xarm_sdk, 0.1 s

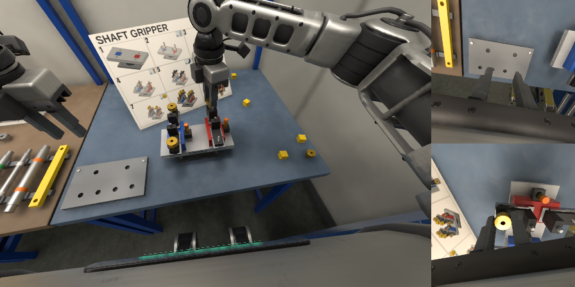R 476 -28 139, 1 1 -100, -92 -38 -1, 26. L 344 284 187, 0 0 -100, 2 -100 0, 36. Base. Head -6 54. Camera 112 -7 425, 58 -6 -81, -10 -100 0
right.set_servo_cartesian([476.1, -27.7, 138.7, -179.5, 0.3, -67.6])
right.set_gripper_position(201)
left.set_servo_cartesian([344.2, 284.1, 186.8, 179.9, -0.1, 1.0])
left.set_gripper_position(276)
base.move(0.0, 0.0, 0.0)
head.move(-5.7, 54.4)

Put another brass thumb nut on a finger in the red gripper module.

right.set_servo_cartesian([475.0, -28.7, 137.7, -180.0, 0.4, -97.1])
right.set_gripper_position(0)
left.set_servo_cartesian([344.3, 284.0, 186.8, 179.9, -0.1, 1.0])
base.move(0.1, 0.0, 0.0)
head.move(-5.7, 54.2)
